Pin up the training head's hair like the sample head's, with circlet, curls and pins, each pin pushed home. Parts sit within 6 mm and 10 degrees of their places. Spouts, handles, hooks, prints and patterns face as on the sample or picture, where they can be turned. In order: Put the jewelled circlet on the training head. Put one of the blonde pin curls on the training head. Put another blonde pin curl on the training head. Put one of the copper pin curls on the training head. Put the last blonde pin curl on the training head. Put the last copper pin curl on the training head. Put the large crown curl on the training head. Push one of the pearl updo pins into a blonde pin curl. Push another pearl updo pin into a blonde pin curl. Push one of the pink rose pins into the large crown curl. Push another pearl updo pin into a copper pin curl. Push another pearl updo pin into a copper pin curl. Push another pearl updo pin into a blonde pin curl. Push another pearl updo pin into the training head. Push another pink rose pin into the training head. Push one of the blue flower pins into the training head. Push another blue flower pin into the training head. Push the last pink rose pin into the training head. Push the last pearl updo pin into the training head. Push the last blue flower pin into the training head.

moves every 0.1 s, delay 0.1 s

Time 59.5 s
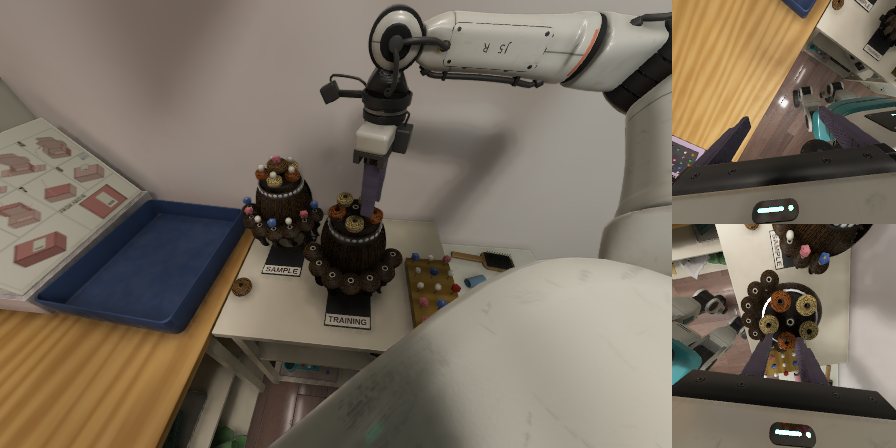C545 R517577339500600500541500591042e590513322 L416525216501600500584499554128e421483146 E466545

R450498497501498500500
R450503497501498500500e451485509
R450511497501498501500
R451518496501498501500
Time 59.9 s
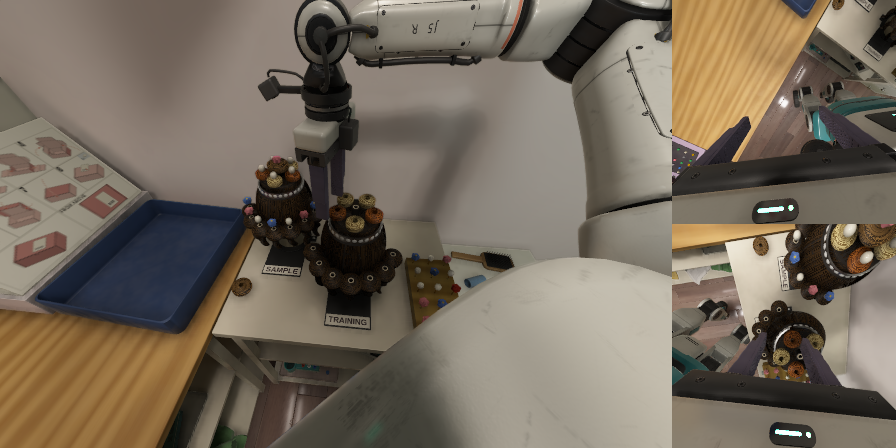C545 R496576338501600502538498592064e569506327 L416526216501600500584499554128e422483146 E466545

R454524496500498501500
R457529496500498501500
R460533496500498501500
R462535496500498501500
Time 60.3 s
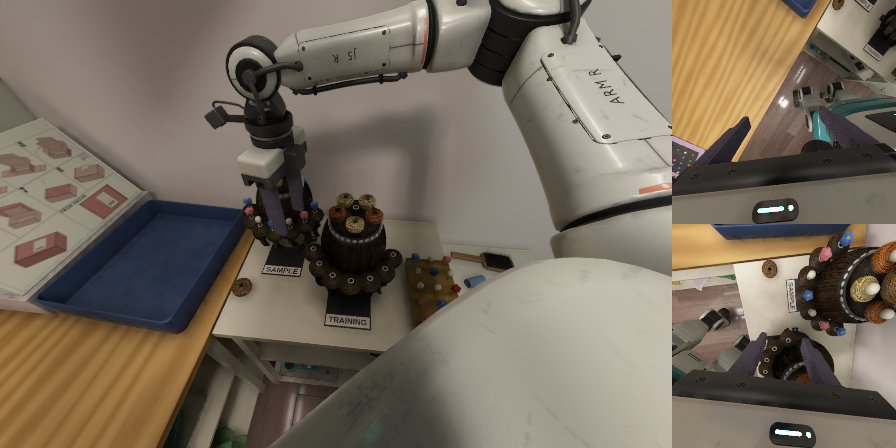C545 R475586337501600502535498594064e548508330 L416526216501600500584499554128e421483146 E466545

R465538497500498501500
R466540498500498501500e463519496
R468541498500498501500e465523495
R469541499500498501500e467527494
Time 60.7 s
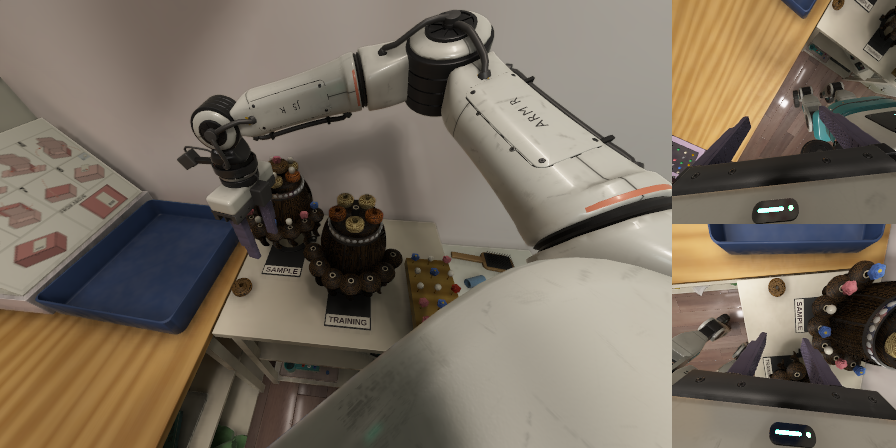C545 R458603335501600501532499595064e530517330 L416526216501600500584499554128e421483146 E466545

R470542500
R471543501501499501500
R472545501500498501500
R473544502
